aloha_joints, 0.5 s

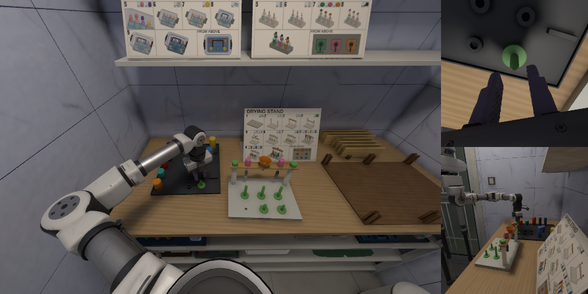R joints -67 87 88 111 92 93 106, 697 88 90, 0 0 -100, 50 -87 0, 29. Torso joints 635. Base. Camera 255 -1 636, 76 -1 -65, -1 -100 0
[-1.161, 1.518, 1.539, 1.940, 1.608, 1.617, 1.843, 0.26, 0.635, 0.000, 0.000, 0.000]

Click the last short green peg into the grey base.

[-1.161, 1.481, 1.601, 1.933, 1.666, 1.573, 1.847, 0.26, 0.635, 0.000, 0.000, 0.000]
